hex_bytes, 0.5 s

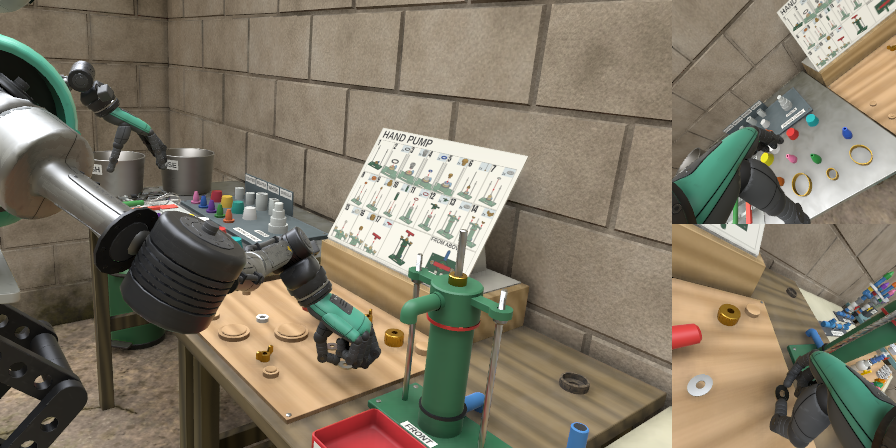R 45 482 830, -1 100 -1, 99 1 -16, 9, tips 18 29 106, 18 63 108, 6 44 67, -10 41 60, -21 40 54. L -440 259 1294, 0 100 0, -81 0 -59, 96, tips 15 12 123, 21 -106 124, 4 -106 125, -12 -107 122, -28 -104 102. Camera 501, 2 27 96, 100 -6 0

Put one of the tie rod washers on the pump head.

70180034A7F980681DF23800800800800800800800800800800800800800800800801800800800800800000800800800800800800800800800800800800800800800
